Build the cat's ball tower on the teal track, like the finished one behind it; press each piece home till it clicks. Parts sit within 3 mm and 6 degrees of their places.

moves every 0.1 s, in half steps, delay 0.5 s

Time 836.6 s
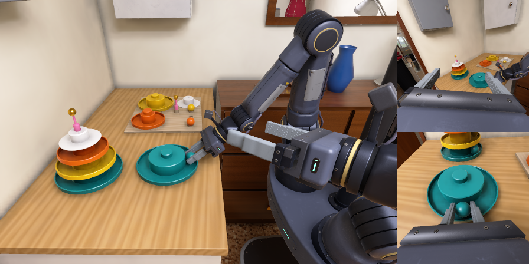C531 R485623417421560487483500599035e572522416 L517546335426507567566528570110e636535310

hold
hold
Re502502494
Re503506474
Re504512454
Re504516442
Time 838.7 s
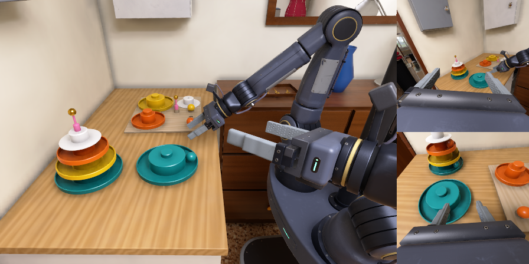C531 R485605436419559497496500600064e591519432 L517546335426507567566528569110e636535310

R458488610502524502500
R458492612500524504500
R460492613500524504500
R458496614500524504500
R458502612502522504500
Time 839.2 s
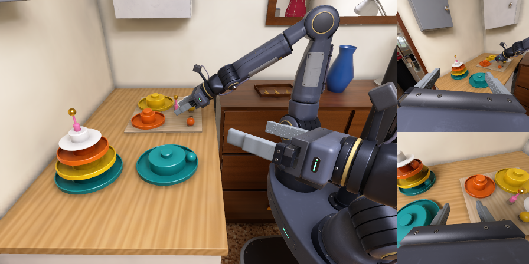C531 R474597466419557514517499599064e586521449 L517546335426507567566528569110e636535310

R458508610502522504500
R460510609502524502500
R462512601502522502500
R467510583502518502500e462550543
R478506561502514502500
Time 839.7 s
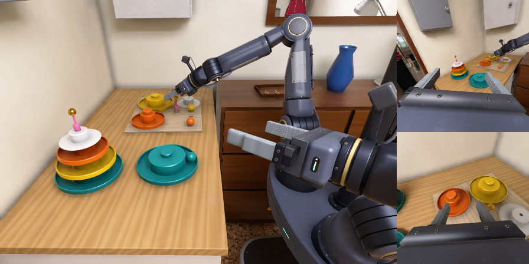C531 R463595495423556531537500593064e579531477 L517546335426507567566528569110e636535310

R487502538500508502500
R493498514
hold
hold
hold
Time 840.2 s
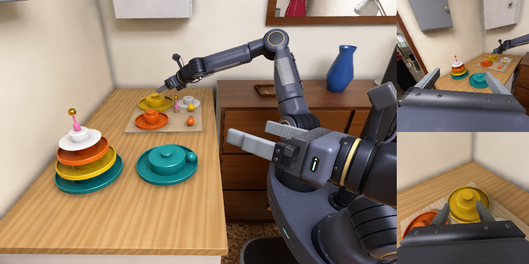C531 R452599523429554546554500584064e569546494 L517546335426507567566528569110e636535310

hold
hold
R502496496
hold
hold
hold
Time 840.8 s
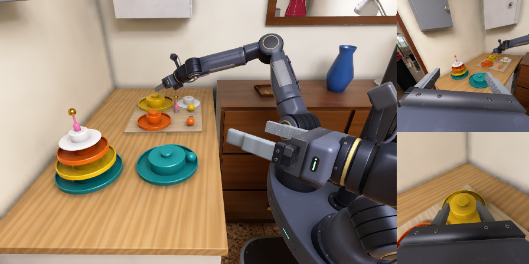C531 R450599528431554548557500582064e566549496 L517546335426507567566528569110e636535310

R496508502502500500540
R490520506502500500540
R479538513500500500540
R473548519500500500540
R469556521500500500540
R469554519500500500535
R471560521
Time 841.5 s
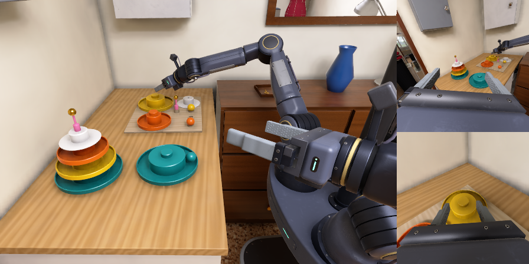C531 R449601528431553549557500582064e566549496 L517546335426507567566528569110e636535310

R469572527
R475576529
R481576519
hold
R496500508
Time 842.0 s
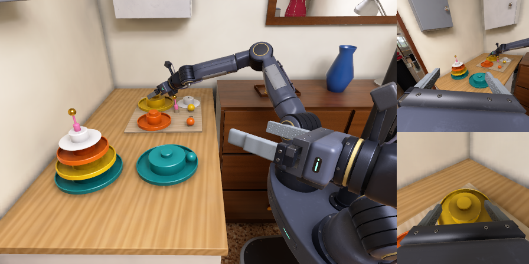C531 R443609531431555547557500582104e559557500 L517546335426507567566528570110e636535310

hold
hold
hold
hold
R498500508508502508460
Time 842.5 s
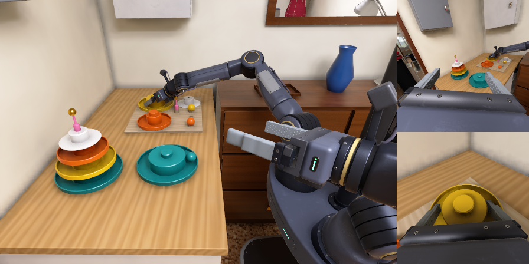C531 R437620535432558546557501582110e552566502 L517546335426507567566528569110e636535310

R498500508508502508460
R500500506508502508460
hold
R498500506508502508460
R498500508508502508490
R498492508508502508490
R500482508508502508490
R500456504e512490500
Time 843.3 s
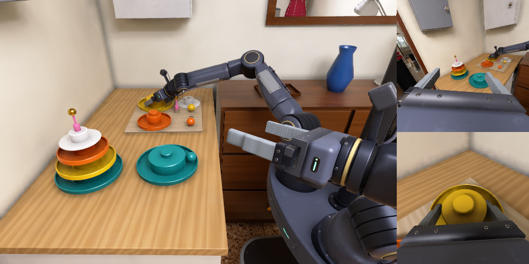C531 R438620535433558546557500582095e552566502 L517546335426507567566528569110e636535310

R502428492506498506500
R509408472502496502500
R514406450500492500500
R519418427500486500500
R523440409500482498500
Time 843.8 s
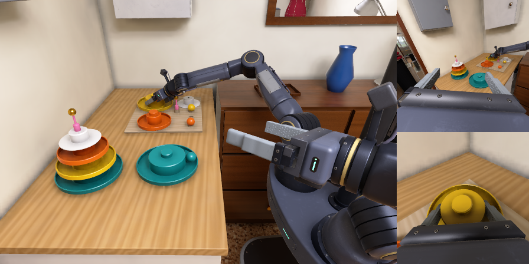C531 R437619535432556547557500582093e552565502 L517546335426507567566528569110e636535310

R524460393500480498500
R524478387500480500500e531460473
R526490385500480500500e529466475
R528498385500478498500e523468475
R526502385500478498500e519470475
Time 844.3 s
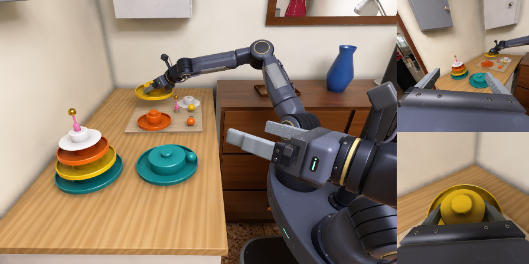C531 R440598524427553543551500586093e559555498 L516546335426507567566528569110e636535310

R526506383500478498500e515472475
R526504387500480500500e511476476
R526502385500480500500e509480478
R526504385498480498500
R526506387498478498500
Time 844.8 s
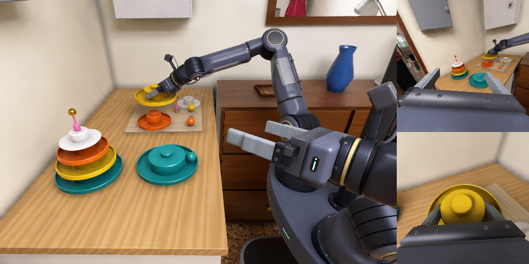C531 R447594494421554529534499594093e567544491 L517546335426507567566528569110e636535310

R528504383500478498500
R528504385500478498500e488496492
R528504385500478500500e480502497
R528506387500478500500e474506499
R526508391500480498500e464510501
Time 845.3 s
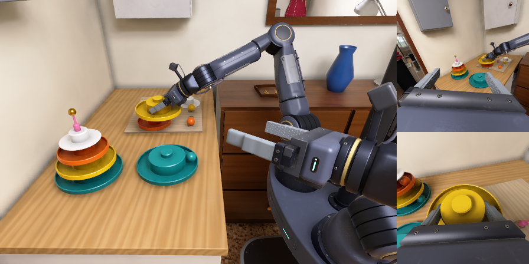C531 R452596467418555516518499598093e569538485 L517546335426507567566528569110e636535310

R526514395500480498500e454516502
R521522409500482500500e448522502
R521532419498484500500e442528502
R514536442498490500500
R509532470
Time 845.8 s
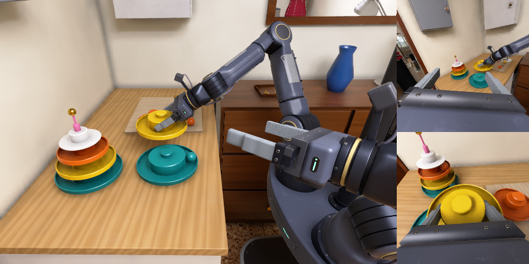C531 R460598434417556498497498600093e566536482 L517546335426507567566528570110e636535310

R504524490500498500500
hold
hold
hold
hold
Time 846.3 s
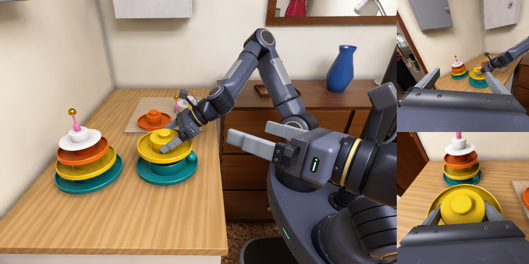C531 R465604415418556488484499599093e552542483 L517546335426507567566528570110e636535310

hold
R500498502
hold
R502500502
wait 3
R502498500500500498500
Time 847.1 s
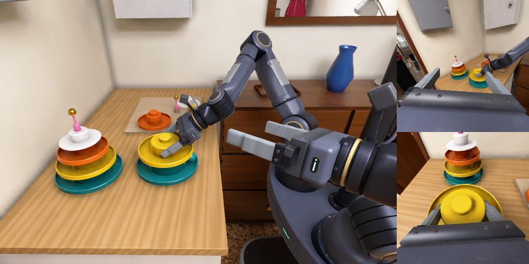C531 R465607413418556487483499599093e549544483 L517546335426507567566528569110e636535310

R502502500498500496500
R502510500
R502520500
R504526500500500498500
R502532500
R502528500500500498500
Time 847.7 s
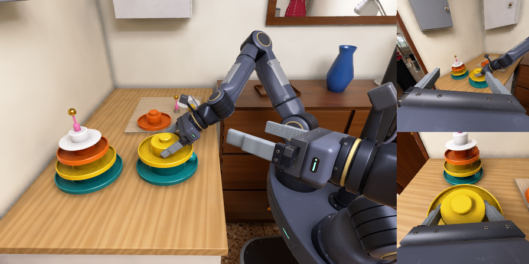C531 R465607414419557487483499599093e550544483 L517546335426507567566528569110e636535310

R502534502500500494500
R502536502
hold
R502534500500500492500
hold
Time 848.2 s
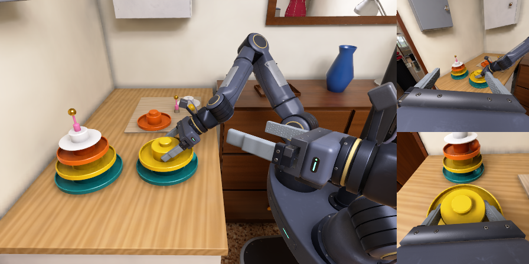C531 R465611413419558486483500599093e547547484 L517546335426507567566528570110e636535310

hold
R502522500
R502510500500500494500
R502498500
R502488500498500496500e510494500
R502486498
R502488498500500500500
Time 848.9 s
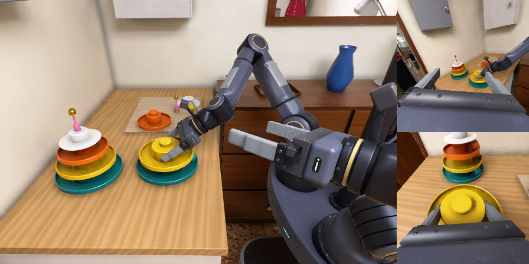C531 R465612414419557487484500599093e546547484 L517546335426507567566528569110e636535310

hold
hold
hold
R504494500
hold
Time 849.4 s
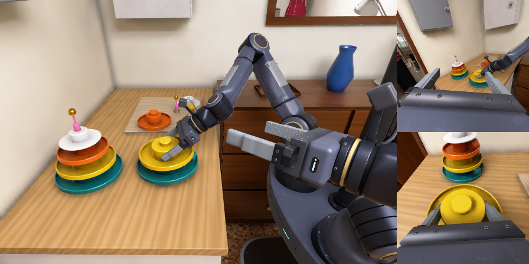C531 R465611413420559486484501599093e548546484 L516546335426507567566528570110e636535310

hold
hold
hold
R502496500
R502500500
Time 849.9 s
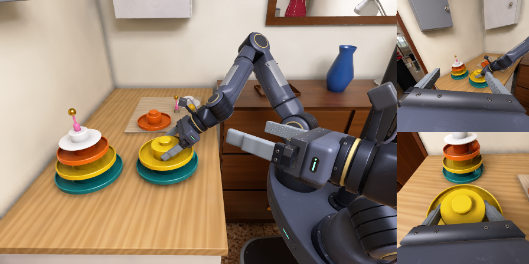C531 R465611414420558487484500599093e548546484 L516546335426507567566528569110e636535310

R502504500
R502506500
R504506500
hold
hold
hold
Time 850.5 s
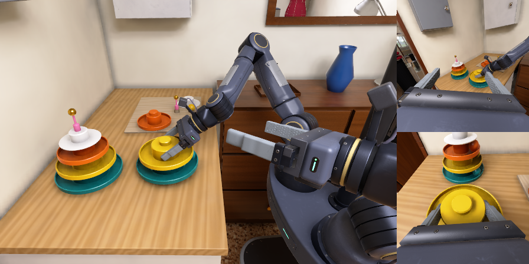C531 R465611414420558487484500599093e548546484 L516546335426507567566528569110e636535310

hold
R502504500
R504506502
hold
hold
R504506502498500498517
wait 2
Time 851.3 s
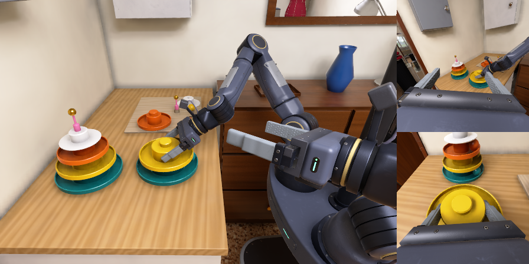C531 R465612413419557487484500599093e547547484 L517546335426507567566528569110e636535310

hold
hold
R502504500
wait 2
R506494502
R514486503
R530472509500502500500
R545456520500504500500
R547454526500506500500
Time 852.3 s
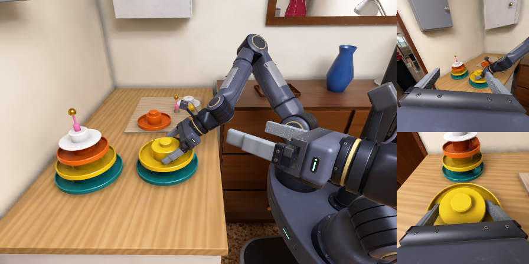C531 R465613414420558486484500599110e546547485 L517546335426507567566528569110e636535310

R535468525500510500500e575454473
R521480527500510500500e555468474
R515482529500510500500e555468468
R515480529500512500500e560468460
R517482529500512500500e551478470
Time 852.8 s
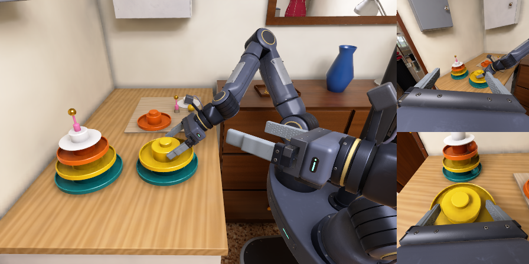C531 R471607416419558487485501599110e557540483 L516546335426507567566528569110e636535310

R516482551502520500500e532504513
R513480577500530498500e514528555
R513478593500538500500
R514480595500540500500
R514484595500540500500
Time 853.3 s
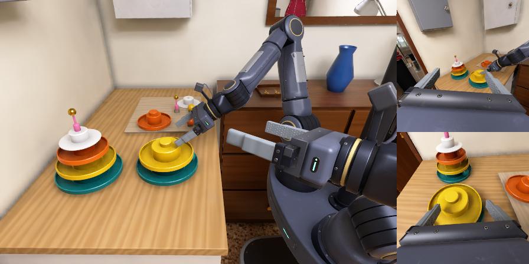C531 R477601423419558495494501600110e574530474 L517546335426507567566528569110e636535310

R515488593500540500500
R514492595500540500500e518504505
R514496595500540500500e518498497
R516502595502540500500
R517504591502540500500
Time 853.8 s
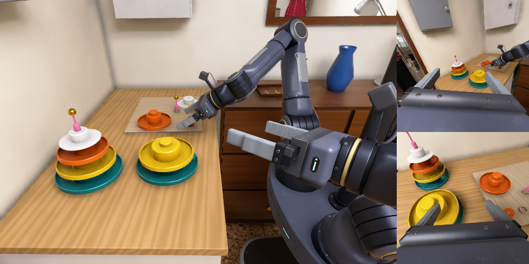C531 R481596442420558517521500598110e580535484 L517546335426507567566528569110e636535310

R517506593500540500500
R517506591500540500500
R517508591500540498500e499478468
R517510587500538498500e494472458
R519512583500536500500e488472458
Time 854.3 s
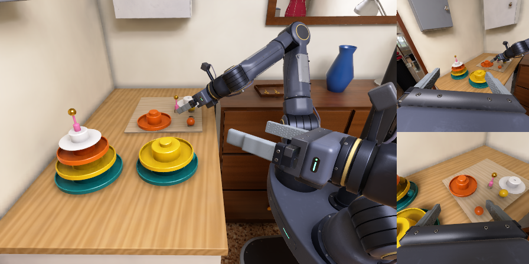C531 R485595466431558543553501584110e584537486 L517546335426507567566528569110e636535310

R517510573502532500500e481478465
R512506552502524500500e483490481
R507504534500516500500e486500497
R505502516500508500500e494502504
Re498500502
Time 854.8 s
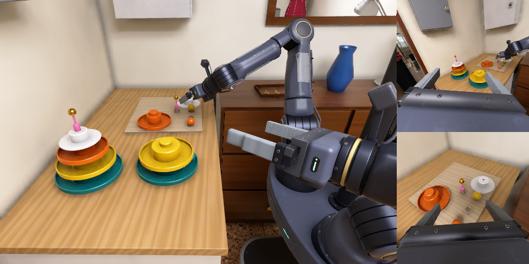C531 R489597490452559564580500560110e584533481 L517546335426507567566528570110e636535310

hold
hold
R500500500
hold
R500502502500500500460
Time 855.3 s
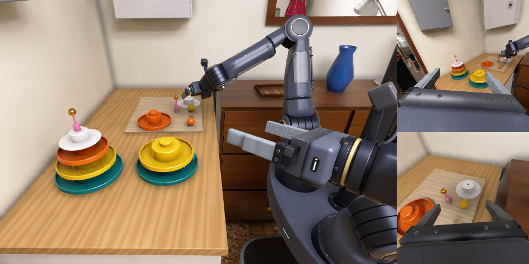C531 R492599503465559573590500543110e581531477 L517546335426507567566528570110e636535310

R498510508500500500460
R493526516500500500460
R489546524
R485558529500500500460
R485560531500500500460
R485556531500500500473
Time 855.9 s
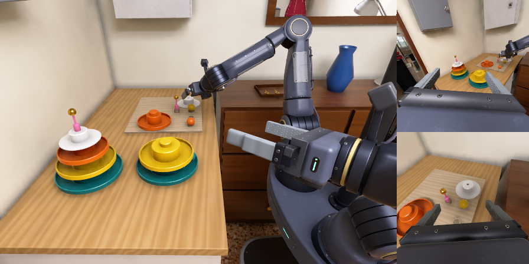C531 R492599503465559573590500543110e580531477 L517546335426507567566528569110e636535310

R485550529
R487542528
R491530522e489532526
R493518514
R498508506
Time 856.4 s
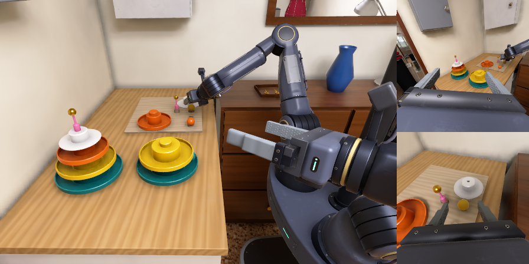C531 R488611509465559573590499543070e574540489 L517546335426507567566528569110e636535310

hold
hold
hold
hold
R500494498
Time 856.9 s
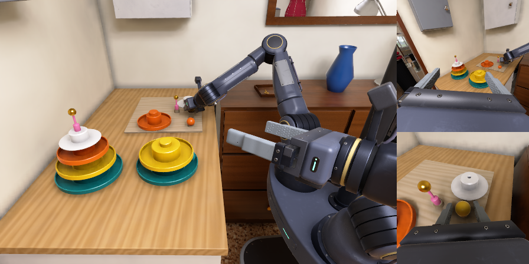C531 R485621516465559573590499543050e570550497 L517546335426507567566528569110e636535310

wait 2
R500498500
hold
R500498498500500500481
hold
R502498500
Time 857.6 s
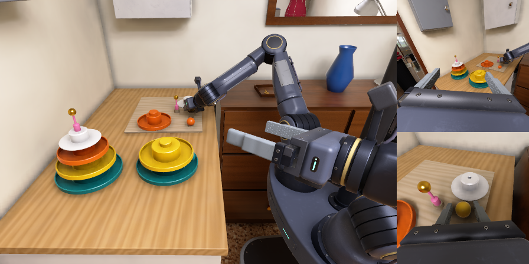C531 R485621516465559573590499543050e570549497 L517546335426507567566528569110e636535310

hold
hold
hold
hold
R500492498
R500482496
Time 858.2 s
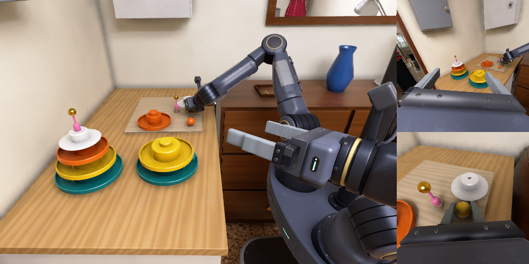C531 R485621516466559573590499543036e570549497 L517546335426507567566528569110e636535310

R501468480500492500500
R500458456500482500500
R497456430500474500500e529456463
R495464414500468500500e529460461
R496472404498464500500e530460457
R496478400498462500500e528462455
R496484402500462500500e524468459
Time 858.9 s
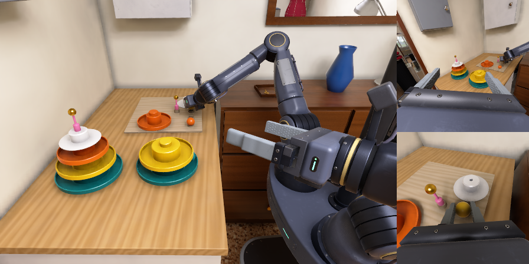C531 R485618515464559572589499545035e571547495 L517546335426507567566528569110e636535310

R496486400500462500500e521476469
R496486400498462500500e519490487
R498486400498462500500e514504507
R498488400500462500500e505512516
R498486398500462500500e499512516
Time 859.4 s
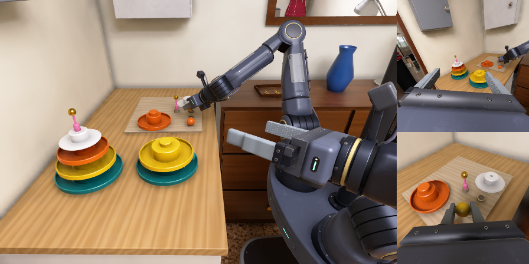C531 R484609492445559559573500569035e579536484 L517546335426507567566528569110e636535310

R498486398500462500500
R498486400498462500500
R500488400498462500500
R500486400500464500500e488492488
R500488402500464500500e489484476
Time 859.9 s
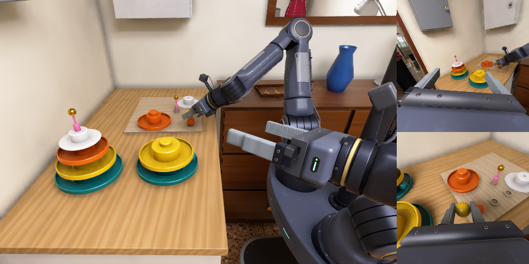C531 R483605463427559534542499591035e583534481 L517546335426507567566528569110e636535310

R500490406500464500500e491482472
R501494414498468500500e493480466
R503498420498472500500e498472452
R502502440500478500500e506466438
R501508464500486500500e515466429
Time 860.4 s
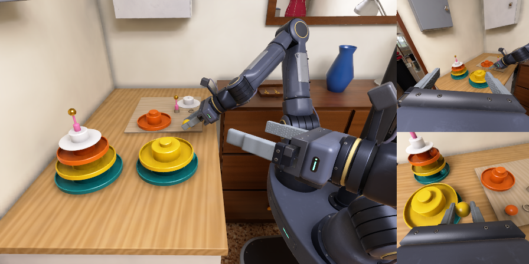C531 R482602437420560508510500600035e580534482 L517546335426507567566528569110e636535310

R501510484500492500500
hold
hold
hold
hold
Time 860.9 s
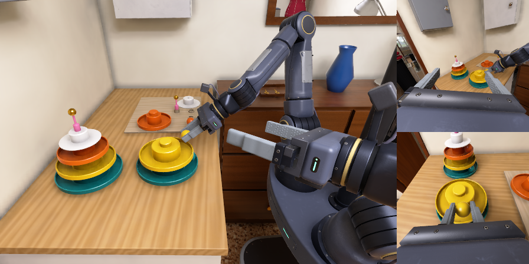C531 R482601417421560488485500599035e580527470 L517546335426507567566528570110e636535310

hold
R500500502
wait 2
R500500502
R498506502
R498520502
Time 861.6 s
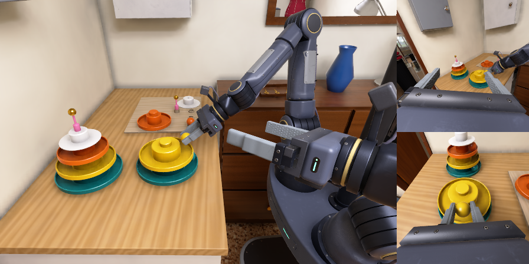C531 R482603416421560486483500598035e581524463 L517546335426507567566528570110e636535310

R500532500
R502536500
R500532502
R500524502
R502514500
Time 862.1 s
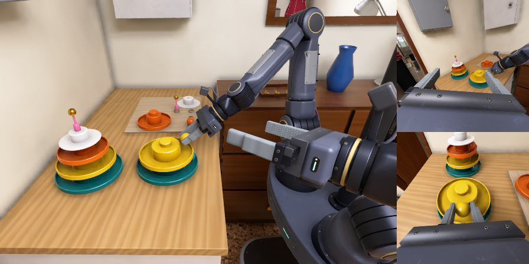C531 R482603416421560486483500598035e581523460 L517546335426507567566528569110e636535310

hold
hold
R500498500
R500498500500500500523
hold
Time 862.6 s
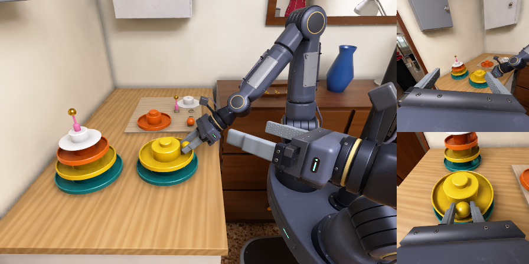C531 R482612417421560486483500599035e577521449 L517546335426507567566528570110e636535310

hold
hold
hold
hold
R502498500
R506488502
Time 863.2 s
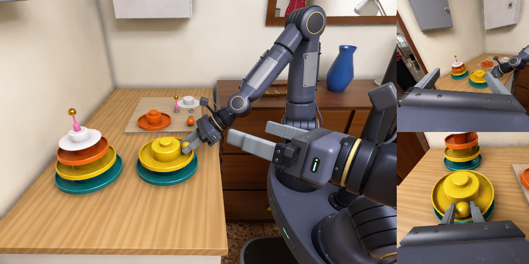C531 R482612417421560486483500598035e577521449 L517546335426507567566528570110e636535310

R512478504
R514468513500502502500e525518575
R515464521500504502500e509542628
R515464533500506498500
R500466556500512498500
R481468579500518500500
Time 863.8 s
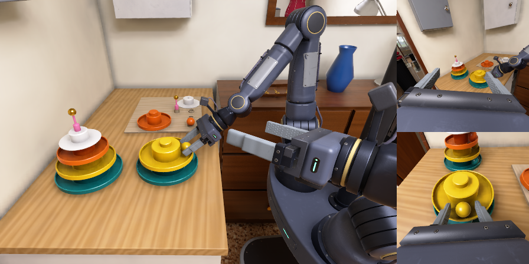C531 R482612416421560486483500598058e578521450 L517546335426507567566528570110e636535310

R462474593502522502500e513526538
R454484596502524502500e510502502
R450490602502526502500e505490486
R450494600500524502500e499484478
R450496600500524502500
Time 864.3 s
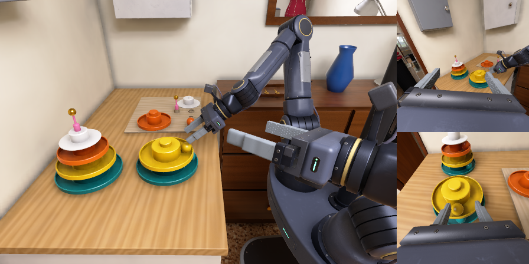C531 R485602424420560490488500599058e581532479 L517546335426507567566528569110e636535310

R450498598500524502500
R450498598502524504500e470504505
R452498596502524504500e465528537
R459502587500522502500e464538547
R465504575500518500500
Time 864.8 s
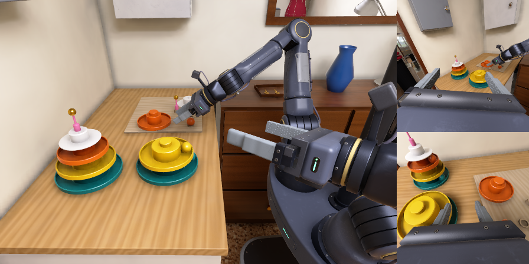C531 R473599449419559507509500600058e583534482 L517546335426507567566528570110e636535310

R476502551500512500500
R487500530502508502500
R496498512
R500498502
hold
